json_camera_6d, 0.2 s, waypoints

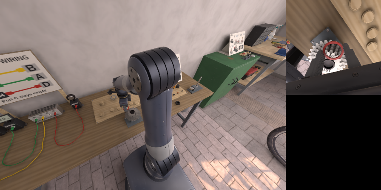R -124 87 684, 0 69 73, -12 -72 68, 42. Base. Camera 688, 0 -69 -72
{"arm": {"position": [-0.124, 0.087, 0.684], "rotation": [-0.993, 0.087, -0.085, -0.121, -0.720, 0.683], "gripper": 0.042}, "base": [0.000, 0.000, 0.000]}

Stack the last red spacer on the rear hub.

{"arm": {"position": [-0.087, 0.098, 0.671], "rotation": [-0.993, 0.091, -0.080, -0.121, -0.718, 0.686], "gripper": 0.036}, "base": [0.000, 0.000, 0.000]}
